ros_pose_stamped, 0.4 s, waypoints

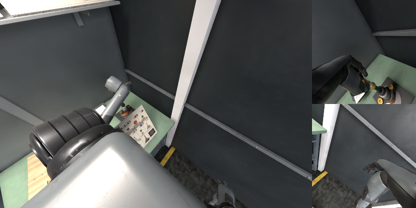R 287 -199 943, 0 1 -100, 100 0 0, 96, tips 17 -13 122, 29 106 123, 6 107 125, -18 107 121. L 347 617 1084, 2 4 -100, -28 -96 -4, 17, tips 17 -30 124, 25 -63 125, 6 -63 124, -13 -41 67. Base. Head 40 52. Camera 108 49 1655, 48 40 -78, 64 -77 0
right_pose: {position: {x: 0.2873, y: -0.1994, z: 0.9432}, orientation: {x: -0.708, y: -0.706, z: -0.004, w: 0.002}}
right_gripper: {position: 0.0960}
right_thumb: {thumb_x: 0.0168, thumb_y: -0.0128, thumb_z: 0.1219}
right_index: {index_x: 0.0291, index_y: 0.1060, index_z: 0.1235}
right_middle: {middle_x: 0.0056, middle_y: 0.1071, middle_z: 0.1246}
right_ring: {ring_x: -0.0180, ring_y: 0.1069, ring_z: 0.1211}
left_pose: {position: {x: 0.3466, y: 0.6170, z: 1.0841}, orientation: {x: -0.990, y: 0.141, z: -0.008, w: 0.021}}
left_gripper: {position: 0.0169}
left_thumb: {thumb_x: 0.0168, thumb_y: -0.0300, thumb_z: 0.1235}
left_index: {index_x: 0.0250, index_y: -0.0631, index_z: 0.1246}
left_middle: {middle_x: 0.0056, middle_y: -0.0635, middle_z: 0.1244}
left_ring: {ring_x: -0.0131, ring_y: -0.0406, ring_z: 0.0670}
base: {forward: 0.0000, left: 0.0000, turn_left: 0.000}
head: {pan: 0.698, tilt: 0.900}

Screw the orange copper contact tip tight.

right_pose: {position: {x: 0.2873, y: -0.1994, z: 0.9432}, orientation: {x: -0.708, y: -0.707, z: -0.008, w: -0.001}}
right_thumb: {thumb_x: 0.0168, thumb_y: -0.0127, thumb_z: 0.1219}
right_index: {index_x: 0.0291, index_y: 0.1059, index_z: 0.1235}
right_middle: {middle_x: 0.0056, middle_y: 0.1070, middle_z: 0.1246}
right_ring: {ring_x: -0.0180, ring_y: 0.1068, ring_z: 0.1211}
left_pose: {position: {x: 0.3469, y: 0.6185, z: 1.0840}, orientation: {x: -0.975, y: -0.219, z: 0.005, w: 0.024}}
left_thumb: {thumb_x: 0.0168, thumb_y: -0.0294, thumb_z: 0.1231}
left_index: {index_x: 0.0255, index_y: -0.0637, index_z: 0.1245}
left_middle: {middle_x: 0.0056, middle_y: -0.0633, middle_z: 0.1252}
left_ring: {ring_x: -0.0132, ring_y: -0.0406, ring_z: 0.0671}
base: {forward: -0.0001, left: 0.0000, turn_left: 0.000}
